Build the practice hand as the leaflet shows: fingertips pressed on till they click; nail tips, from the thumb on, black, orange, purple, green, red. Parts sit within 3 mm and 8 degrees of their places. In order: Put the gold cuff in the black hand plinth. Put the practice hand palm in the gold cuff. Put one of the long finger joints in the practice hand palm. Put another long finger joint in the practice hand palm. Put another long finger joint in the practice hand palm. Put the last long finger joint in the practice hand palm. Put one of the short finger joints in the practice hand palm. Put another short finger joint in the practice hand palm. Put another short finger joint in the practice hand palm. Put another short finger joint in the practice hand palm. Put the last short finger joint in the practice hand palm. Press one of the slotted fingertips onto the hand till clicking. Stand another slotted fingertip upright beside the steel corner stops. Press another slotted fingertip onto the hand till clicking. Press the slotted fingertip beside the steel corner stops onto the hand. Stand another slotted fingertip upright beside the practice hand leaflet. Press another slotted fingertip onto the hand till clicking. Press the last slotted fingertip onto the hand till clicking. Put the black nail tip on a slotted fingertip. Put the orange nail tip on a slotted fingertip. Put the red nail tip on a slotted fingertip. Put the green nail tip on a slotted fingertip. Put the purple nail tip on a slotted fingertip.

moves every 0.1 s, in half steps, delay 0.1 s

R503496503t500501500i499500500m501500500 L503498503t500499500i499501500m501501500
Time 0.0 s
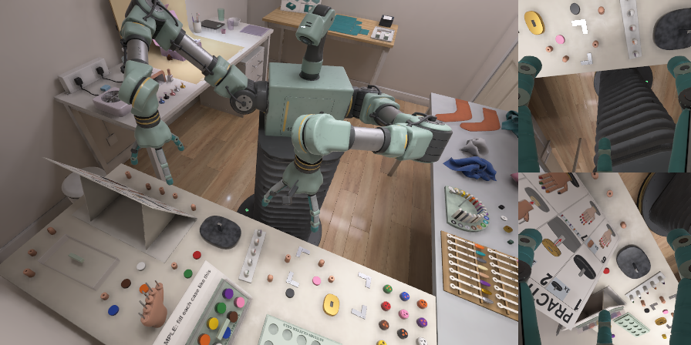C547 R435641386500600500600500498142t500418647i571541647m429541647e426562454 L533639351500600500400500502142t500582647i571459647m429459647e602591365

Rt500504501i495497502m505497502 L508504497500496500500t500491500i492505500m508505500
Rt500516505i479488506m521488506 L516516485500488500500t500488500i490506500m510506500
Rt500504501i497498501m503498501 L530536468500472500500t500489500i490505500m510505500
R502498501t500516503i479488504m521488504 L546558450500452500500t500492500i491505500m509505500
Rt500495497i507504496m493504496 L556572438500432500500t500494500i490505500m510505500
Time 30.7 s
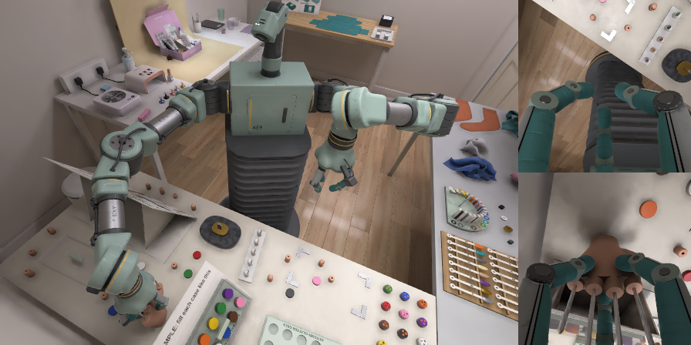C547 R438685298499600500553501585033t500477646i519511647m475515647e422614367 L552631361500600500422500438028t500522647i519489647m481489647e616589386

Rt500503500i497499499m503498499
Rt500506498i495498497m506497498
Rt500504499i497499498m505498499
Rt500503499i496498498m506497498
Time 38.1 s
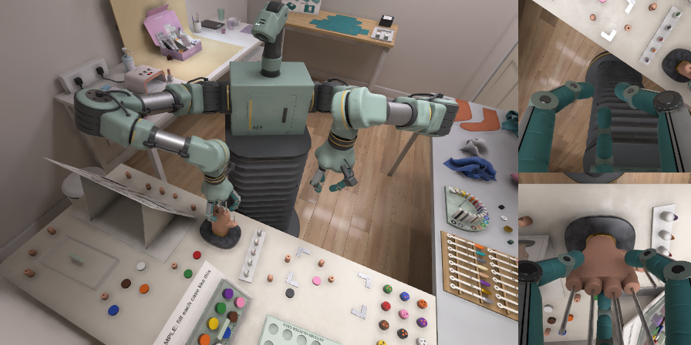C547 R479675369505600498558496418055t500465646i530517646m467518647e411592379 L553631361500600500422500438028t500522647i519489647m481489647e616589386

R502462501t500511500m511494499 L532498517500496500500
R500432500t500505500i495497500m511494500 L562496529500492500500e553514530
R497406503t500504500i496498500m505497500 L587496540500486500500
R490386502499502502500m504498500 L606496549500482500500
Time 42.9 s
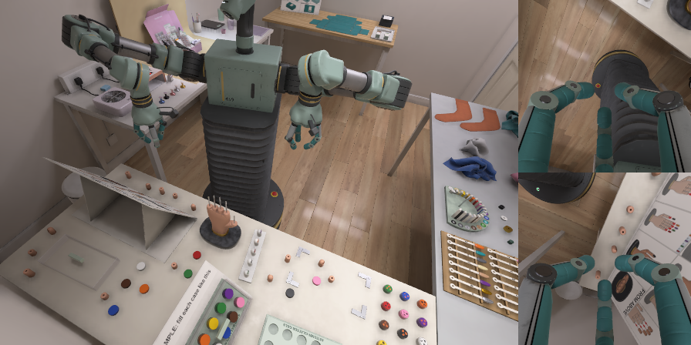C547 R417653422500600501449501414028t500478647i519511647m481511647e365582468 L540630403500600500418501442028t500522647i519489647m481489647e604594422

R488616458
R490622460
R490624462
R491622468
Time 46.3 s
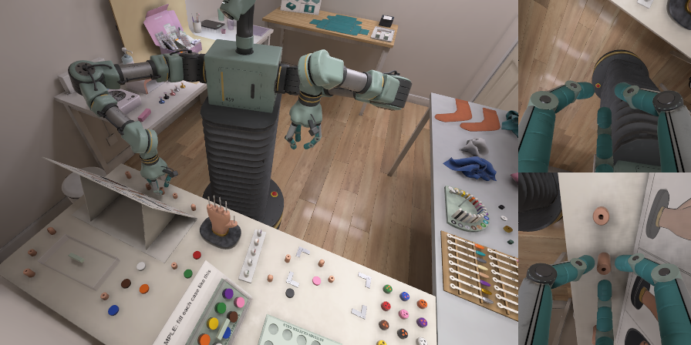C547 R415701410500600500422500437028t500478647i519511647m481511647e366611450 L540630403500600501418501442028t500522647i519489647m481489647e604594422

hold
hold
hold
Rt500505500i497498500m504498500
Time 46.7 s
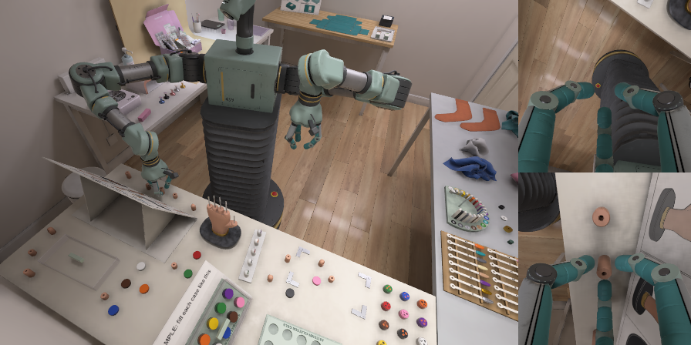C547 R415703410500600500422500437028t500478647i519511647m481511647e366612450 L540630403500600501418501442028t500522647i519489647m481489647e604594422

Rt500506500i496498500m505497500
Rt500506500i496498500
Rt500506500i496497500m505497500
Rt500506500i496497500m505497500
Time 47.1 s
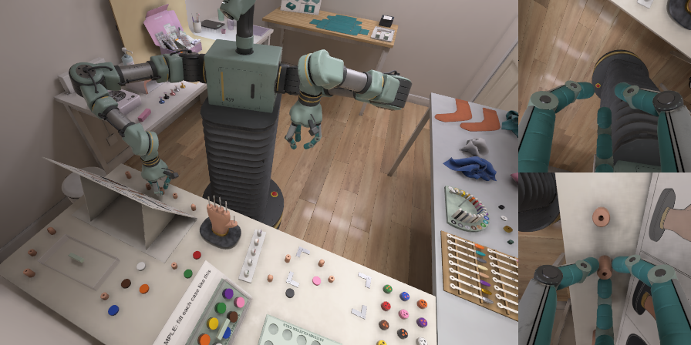C547 R415703410500600500422500437018t500484647i516509647m485509647e366612450 L540630403500600501418501442028t500522647i519489647m481489647e604594422

Rt500506500i496497500m505497500
Rt500503498i497499498m503498498
Rt500505496i493496495m507496495
Rt500508494i489494493m511493492
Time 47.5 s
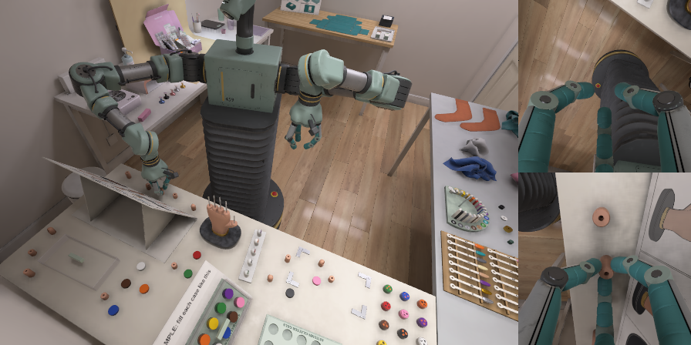C547 R415703410500600500422500437014t500487647i514508647m487508648e366612450 L540630403500600501418501442028t500522647i519489647m481489647e604594422

Rt500509495m512493493
R502496501
R503482500
R508464497500502500500
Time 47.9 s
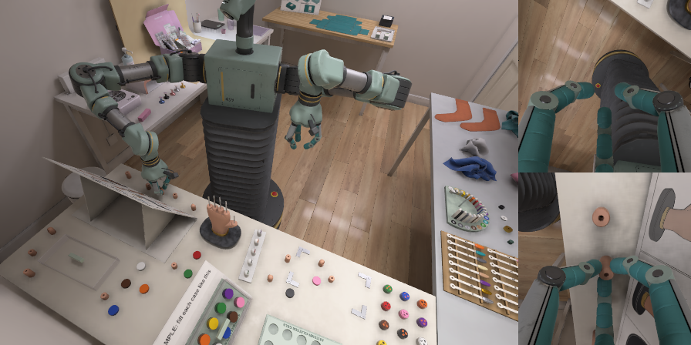C547 R415703410500600500422500437012t500488646i514508646m487507646e366612450 L540630403500600501418501442028t500522647i519489647m481489647e604594422

R524440484500506500500t500508497
R545424470500512500500
R566414454500518500500
R580414444500522500500
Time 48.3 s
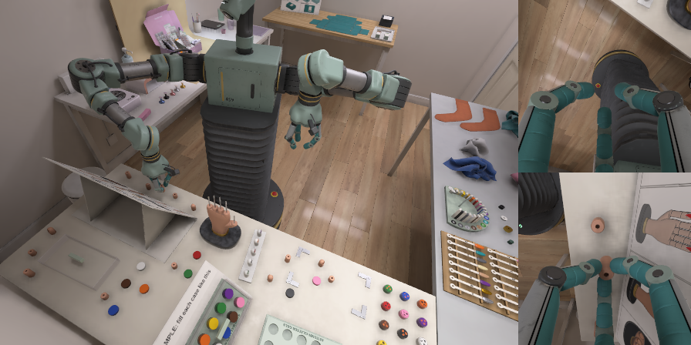C547 R419694407500600500420500440012t500488646i514508646m487507646e368608449 L540630403500600500418501442028t500522647i519489647m481489647e604594422

R589414440500524500500
R593416438500526500500
R593418438500528500500
R593420438500530500500
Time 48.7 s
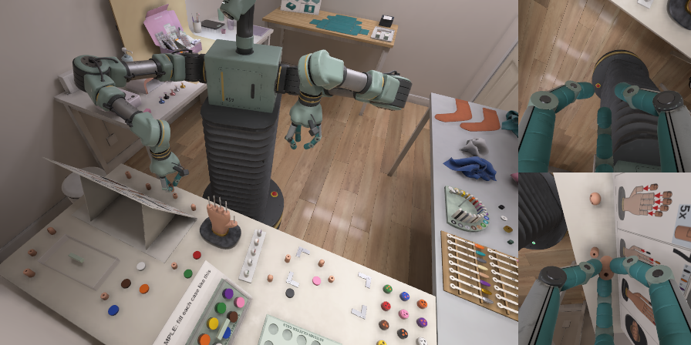C547 R433680397500600500412500452012t500488647i514508646m487507646e378600439 L540630403500600501418501442028t500522647i519489647m481489647e604594422

R592418437500530500500
R592418437500530500500
R592418437498530499500t500508496m512495494
R590420438497528500500
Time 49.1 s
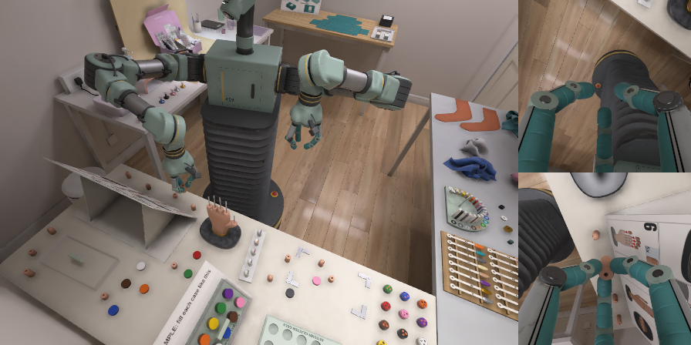C547 R448667386500600501405500468012t500488647i514508646m487507646e393594430 L540630403500600501418501442028t500522647i519489647m481489647e604594422

R590418438497528500500
R590420438500526500500
R588422441500522500500
R581428446500518500500
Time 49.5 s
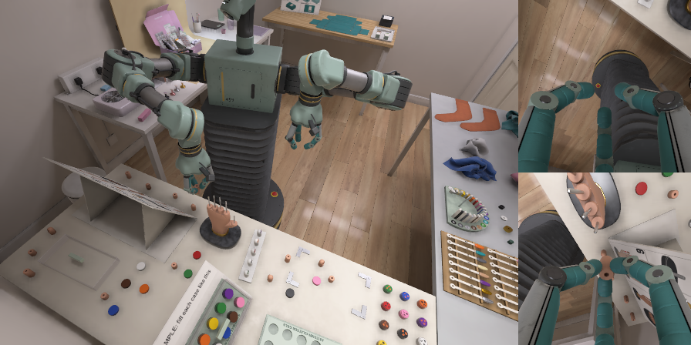C547 R464654375500600500401500483012t500488646i514508646m488508646e410588424 L540630403500600501418501442028t500522647i519489647m481489647e604594422

R566442457498512499500
R547456470498508499500
R526472483
hold
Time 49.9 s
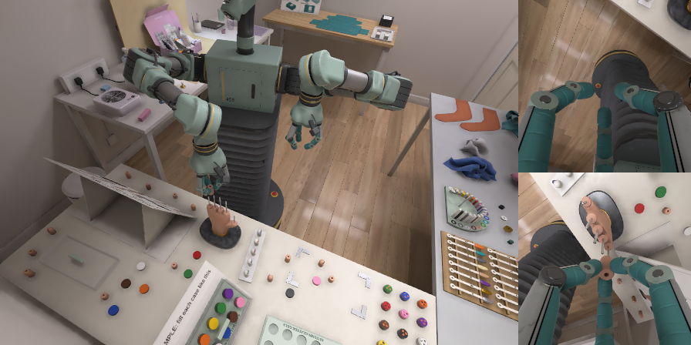C547 R474645368500600500401500490012t500488646i514508646m488508646e427585422 L541631403500600501418501442028t500522647i519489647m481489647e604594422

hold
hold
hold
hold
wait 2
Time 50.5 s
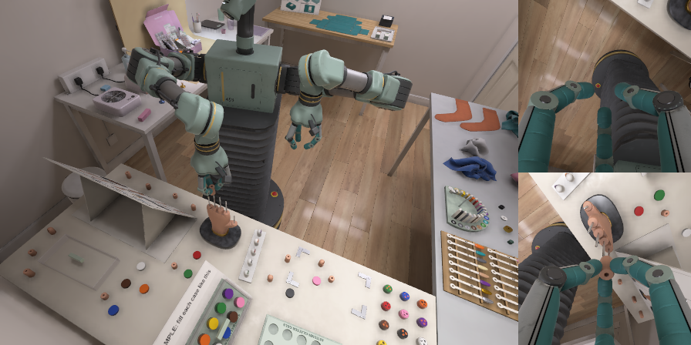C547 R475644367500600500400500490012t500488646i514508646m488508646e429585422 L540630403500600501418501442028t500522647i519489647m481489647e604594422

R496500505i489495495m511494494
hold
hold
R496498505
hold
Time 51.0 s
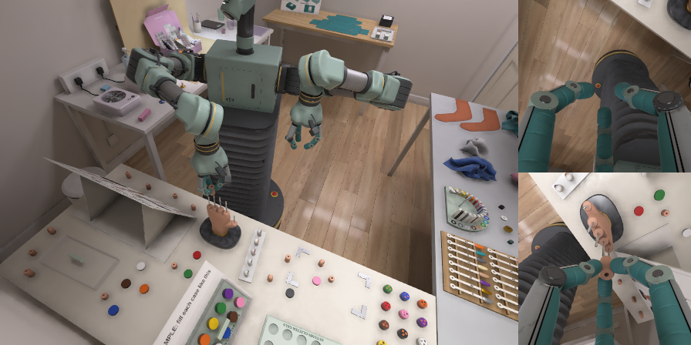C547 R475645367500600500400500490012t500488646i514508646m488508646e429585422 L540630403500600501418501442028t500522647i519489647m481489647e604594422

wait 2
R499502507498502499500
R502506510
R502512510500502497500
R500514506
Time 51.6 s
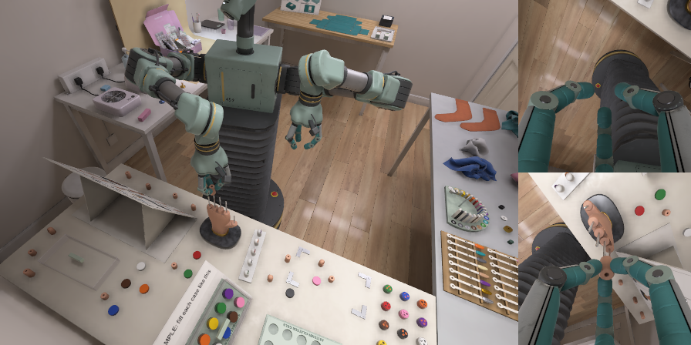C547 R475645368501600500400500491012t500488646i514508646m488508646e428585422 L540630403500600501418501442028t500522647i519489647m481489647e604594422

R499514504
R497514503
R497512503
R497512503
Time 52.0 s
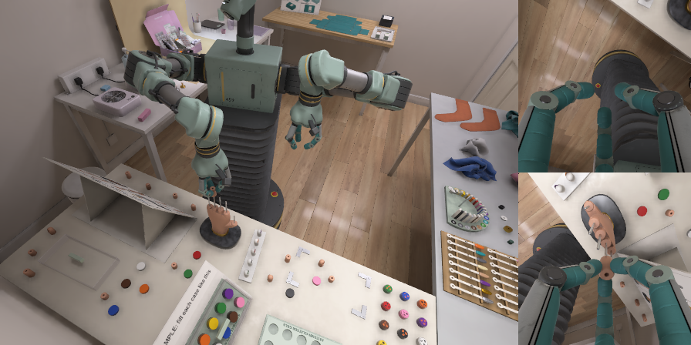C547 R475648368501600500400501491012t500488646i514508646m488508646e427586421 L540631403500600501418501442028t500522647i519489647m481489647e604594422

hold
hold
hold
hold
R499510504
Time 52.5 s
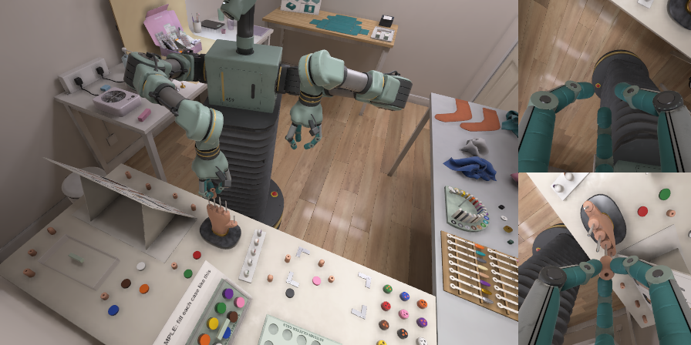C547 R475650368501600500400501491012t500488646i514508646m488508646e427587421 L540630403500600501418501442028t500522647i519489647m481489647e604594422

R499524504
R499538504
R497544503
R497546503i488495494
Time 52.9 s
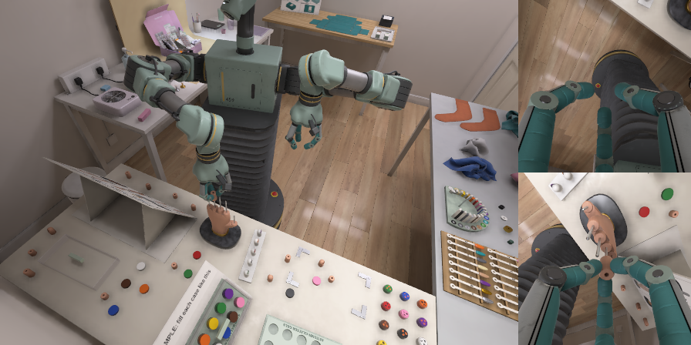C547 R476654368501600500400501491012t500488646i514508646m488508646e426589420 L540630403500600501418501442028t500522647i519489647m481489647e604594422

R497546503
R499540504
R497532503t500506497i491496496m509496496
R497520503t500502499i497499499m503499499
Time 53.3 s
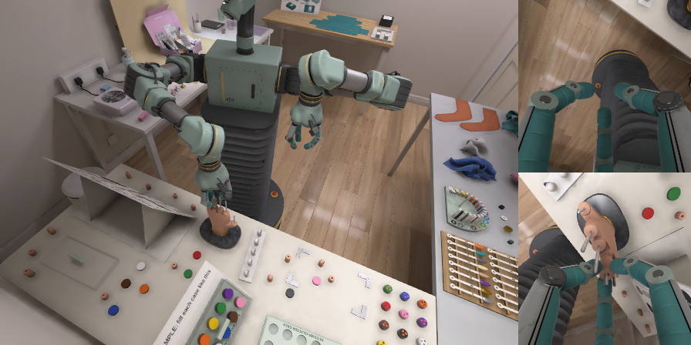C547 R476662368501600500400501491012t500488646i514508646m488507646e425594419 L540631403500600501418501442028t500522647i519489647m481489647e604594422

Rt500499500i501500500m499500500
Rt500498500i502501500m498501500
Rt500497500i503502500m498502500
Rt500497500i503502500m497502500
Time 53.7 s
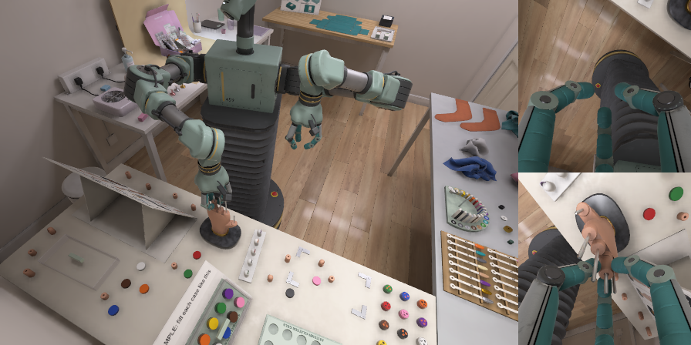C547 R475664368501600500400501491016t500486647i515509646m486508647e425595418 L540630403500600501418501442028t500522647i519489647m481489647e604594422

Ri502501500m498501500
Rt500496500i500499500
R499494504i499499500
R499478504
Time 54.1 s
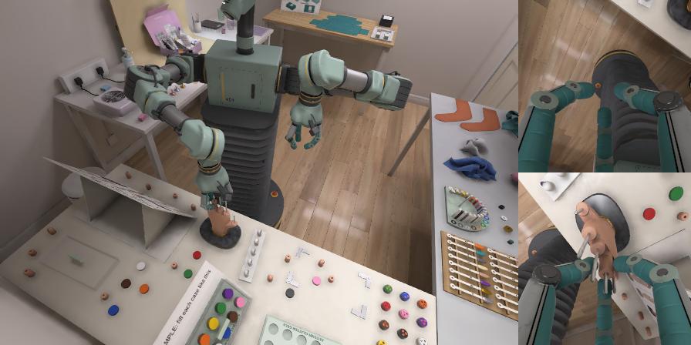C547 R475664368501600500400501491022t500482647i517510646m484510647e425595418 L540630403500600501418501442028t500522647i519489647m481489647e604594422

R499460504
R499438502
R496426505t500497500i502502500m497501500
R484432513500502500500
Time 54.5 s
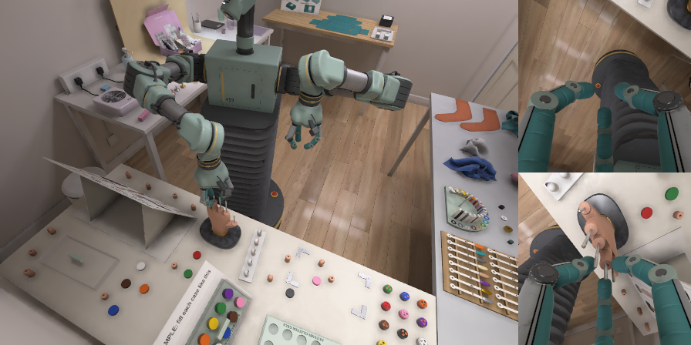C547 R475657368501600500400501491022t500481647i517509646m484510647e425592419 L540630403500600501418501442028t500522647i519489647m481489647e604594422

R465450525500504500500t500498500
R435482542500506500500m499501500
R408508558500508500500i501500500
R390528569500510500500
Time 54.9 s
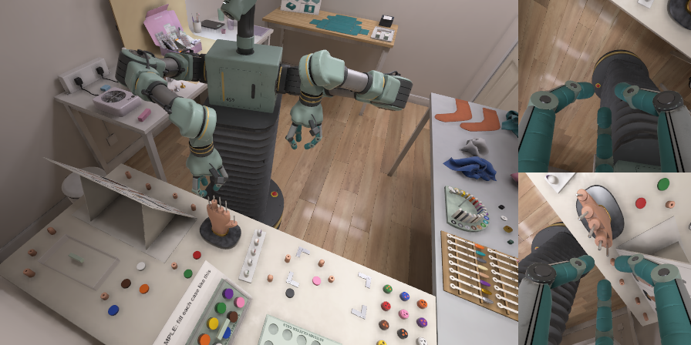C547 R469650372501600500400501494028t500478647i518511646m481511647e421587422 L541631403500600501418500442028t500522647i519489647m481489647e604594422

R382538575500514500500
R381544577500514500500
R382546578502516501500
R382546578502516501500
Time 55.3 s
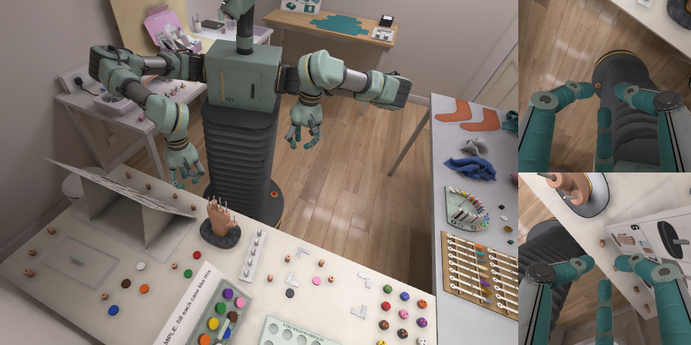C547 R450657384501600499400501501028t500478647i519511646m481511647e399588429 L540630403500600501418501442028t500522647i519489647m481489647e604594422

R382546578502518501500
R381548577500518500500
R381548577500518500500
R381548577500518500500
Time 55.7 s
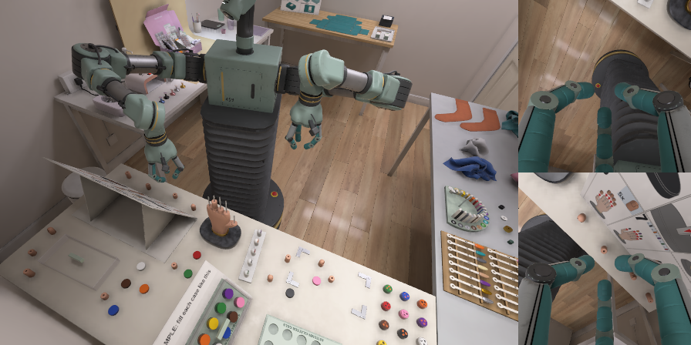C547 R431665396501600499401501511028t500478647i519511646m481511647e381592441 L540630403500600501418501442028t500522647i519489647m481489647e604594422

R384546577502518501500e414532590
R384546577502518501500e423528595
R382546575502518501500e428534599
R382546575502518501500e431538607
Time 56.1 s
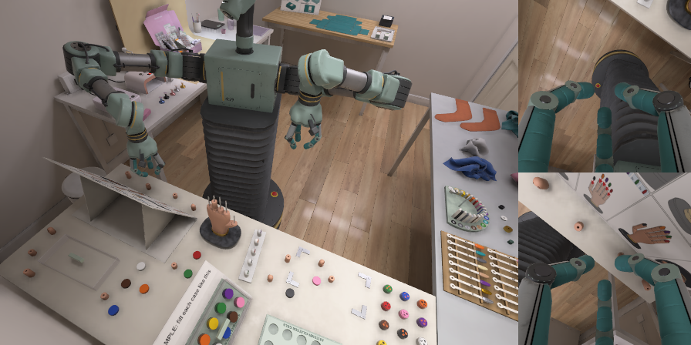C547 R411673408501600499402501521028t500478647i519511646m481511647e365597456 L540630403500600501418501442028t500522647i519489647m481489647e604594422

R384548577502516501500
R384548577500514500500
R385548575499514502500e453564613
R390552572499512502500e463562608
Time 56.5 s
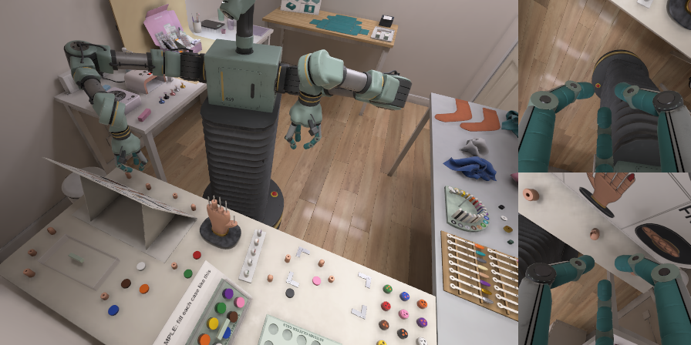C547 R392681419501600500405501530028t500478647i519511646m481511647e354604474 L540630403500600501418501442028t500522647i519489647m481489647e604594422

R400556567502512501500e470568599
R423554552502508501500e484552568
R449546535502506501500
R474530517
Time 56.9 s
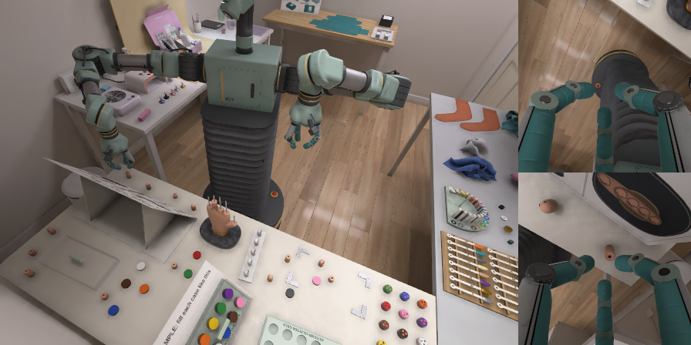C547 R376691429501600500407501536028t500478647i519511646m481511647e348615492 L540630403500600500418501442028t500522647i519489647m481489647e604594422

hold
hold
hold
hold
hold
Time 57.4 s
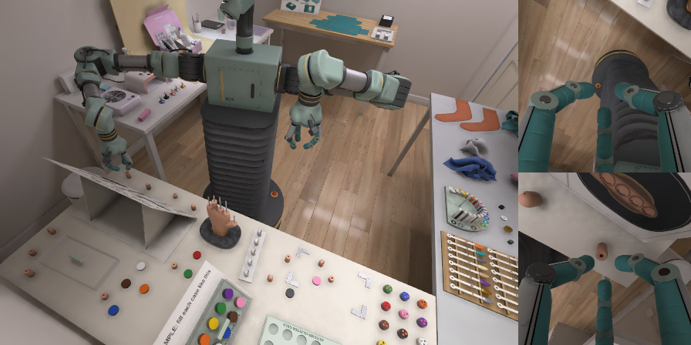C547 R374694431500600500407500536028t500478647i519511646m481511647e348617494 L540630403500600501418501442028t500522647i519489647m481489647e604594422

hold
R504496498
hold
hold
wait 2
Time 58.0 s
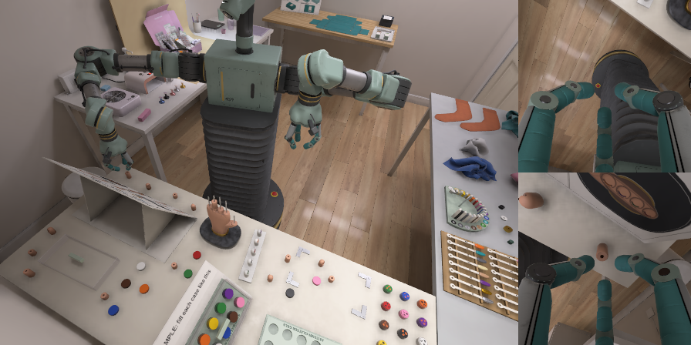C547 R374693430500600500407500536028t500478647i519511646m481511647e348617494 L540630403500600501418501442028t500522647i519489647m481489647e604594422

R506508500
R508522499
R508534499
R504538501
R502534501499500502500
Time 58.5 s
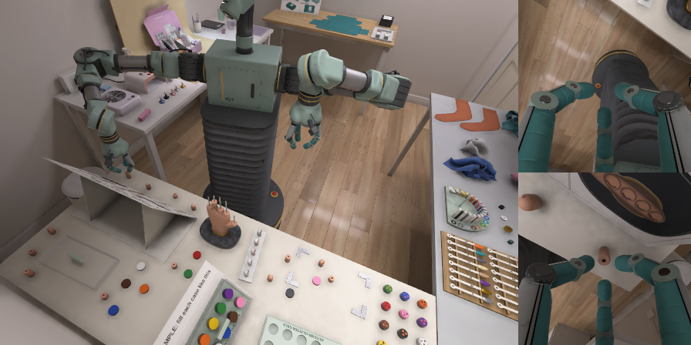C547 R375697430500600500407500536028t500478647i519511646m481511647e348618492 L540630403500600500418501442028t500522647i519489647m481489647e604594422

R500526503
R500518503
R503512503
hold
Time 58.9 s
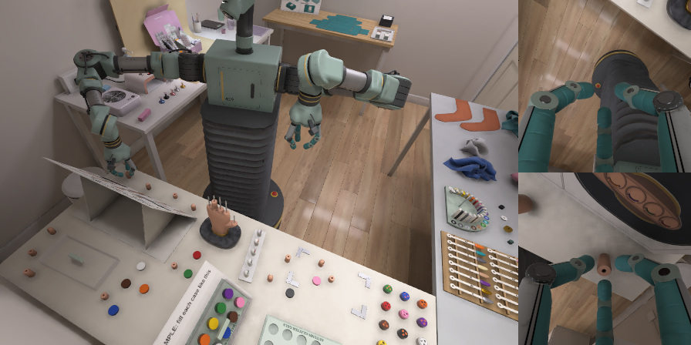C547 R375702430500600500407500536028t500478647i519511646m481511647e348619491 L540630403500600501418501442028t500522647i519489647m481489647e604594422

hold
R502498501
Rt500504500i497498500m504498500
Rt500505500i496498500m505497500
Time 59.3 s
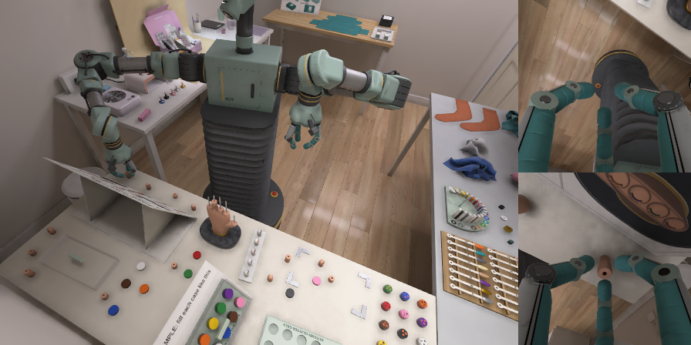C547 R375703430500600500407500536028t500478647i519511646m481511647e348619491 L540630403500600501418501442028t500522647i519489647m481489647e604594422

Rt500505500i496498500
Rt500505500i496498500m505497500
Rt500505500i496498500m505497500
Rt500505500i496498500m505497500
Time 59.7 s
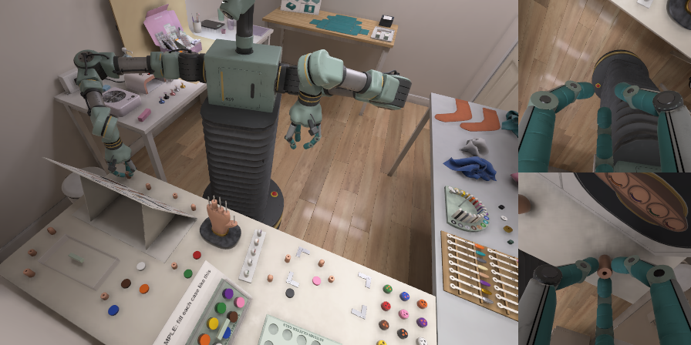C547 R375703430500600500407500536016t500484647i515509647m486508647e348619491 L540630403500600501418501442028t500522647i519489647m481489647e604594422

Rt500501499i499499499m502499499
Rt500504497i494497497m506496496
Rt500507495i490494494m510494493
Rt500509496i489494494m512493493
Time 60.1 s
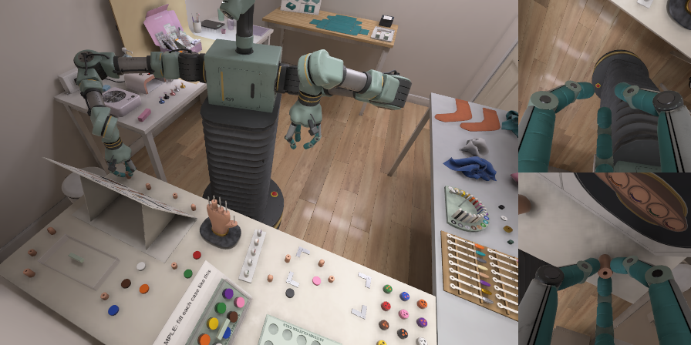C547 R375703430500600500407500536014t500486646i514508647m488507647e348619491 L540630403500600501418501442028t500522647i519489647m481489647e604594422

R502496501m511494494
R504482501
R511464496
R531444482500496500500
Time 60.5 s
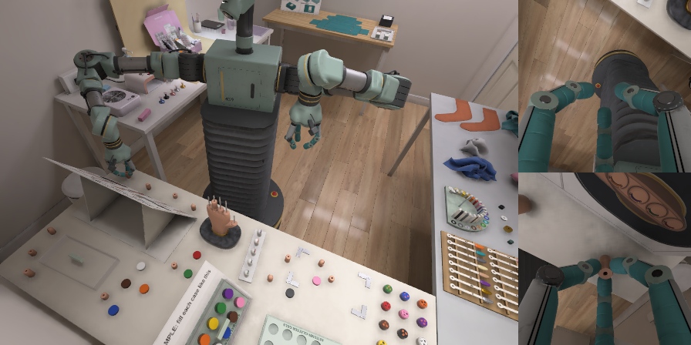C547 R375702430500600500407500536012t500486646i514508646m488507646e348619491 L540630403500600501418501442028t500522647i519489647m481489647e604594422

R554430468500494500500
R580426453500492500500
R596430443500490500500e527456404
R606434438500490500500
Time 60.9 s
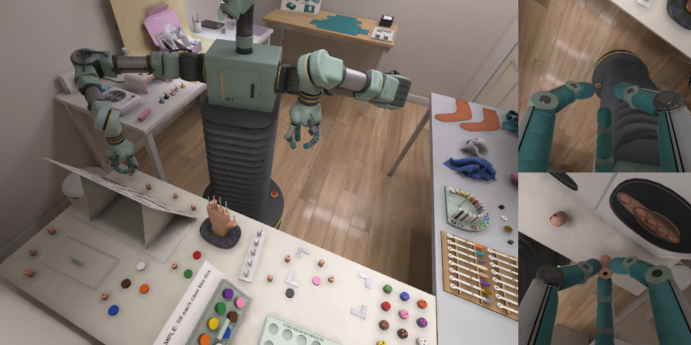C547 R384691424500600499406500533012t500486646i514508646m488507646e349616485 L540630403500600500418501442028t500522647i519489647m481489647e604594422

R607436437500488500500
R609438435500486500500
R607438437500486500500
R610438437500486500500
